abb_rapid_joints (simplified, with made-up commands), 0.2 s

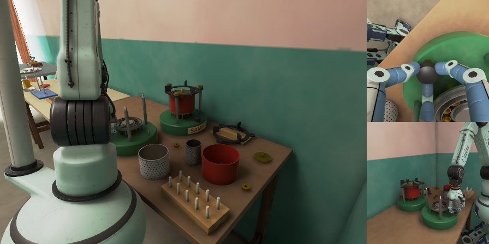R joints -46 13 135 -15 27 57, 212 239 95, 0 0 -100, 100 4 0, 25, tips 0 -21 146, 18 10 146, -18 10 146. Torso joints 239. Base. Camera -312 -427 506, 79 43 -43, 47 -88 -2
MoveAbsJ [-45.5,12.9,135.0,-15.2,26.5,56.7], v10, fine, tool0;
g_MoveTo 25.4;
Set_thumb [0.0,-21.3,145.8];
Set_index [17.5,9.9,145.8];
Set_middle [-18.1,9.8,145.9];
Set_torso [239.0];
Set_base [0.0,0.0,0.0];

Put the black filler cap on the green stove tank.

MoveAbsJ [-45.4,14.2,135.2,-16.0,25.1,57.4], v50, fine, tool0;
g_MoveTo 10.7;
Set_thumb [0.0,-1.9,136.3];
Set_index [-6.5,-3.1,130.8];
Set_middle [6.2,-4.8,130.9];
Set_base [-0.2,0.1,0.0];
